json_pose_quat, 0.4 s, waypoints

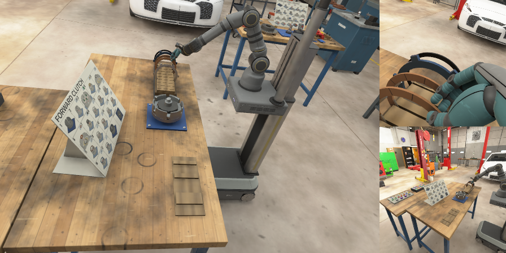R 539 -146 994, 51 -5 -86, -2 -100 4, 8, tips 13 30 104, 20 51 105, 6 50 105. Base. Camera 687 1273 1660, -19 -75 -63, -98 10 17
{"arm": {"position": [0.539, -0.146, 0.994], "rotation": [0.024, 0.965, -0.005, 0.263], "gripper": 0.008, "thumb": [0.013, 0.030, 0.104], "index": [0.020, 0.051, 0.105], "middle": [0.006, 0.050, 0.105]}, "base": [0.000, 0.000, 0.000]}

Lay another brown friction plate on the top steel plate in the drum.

{"arm": {"position": [0.541, -0.146, 0.990], "gripper": 0.011, "thumb": [0.013, 0.028, 0.105], "index": [0.020, 0.052, 0.105], "middle": [0.005, 0.051, 0.105]}}
